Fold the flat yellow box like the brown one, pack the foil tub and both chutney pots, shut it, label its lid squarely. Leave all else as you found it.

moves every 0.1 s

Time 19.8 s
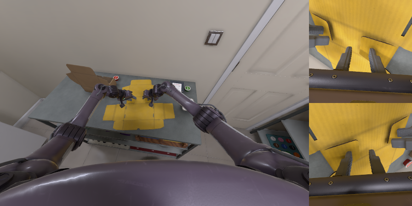C555 R482675381455583533412453497035e556600297 L458675380543583536412547497035e417607281 E499555

R514473499500500496500 L488473498500500504500
R522467499501500496500 L480467498500500504500
R527471498500500496540 L476470497500500504540
R531476499500500496540 L471475498500500504540
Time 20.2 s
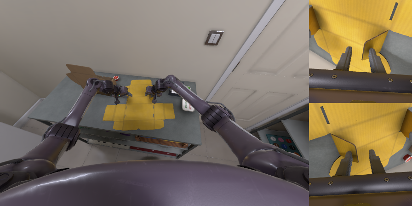C555 R491663380460586533409459497035e565598297 L450663379537586536409541497035e412604279 E499555

R531481500500500496540 L471480499499500504540
R520490500500500497540 L481489498499500503540
R507496500500500499540 L494496499500500501540
R502499499500500500540 L500499498500500500540
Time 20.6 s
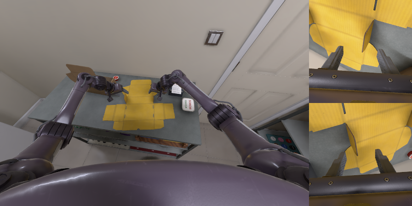C555 R499658381464587533407463497067e571597297 L441658379534587535407537497077e408601280 E499555

R501499498500500500538 L501499498500500500528
hold
hold
hold
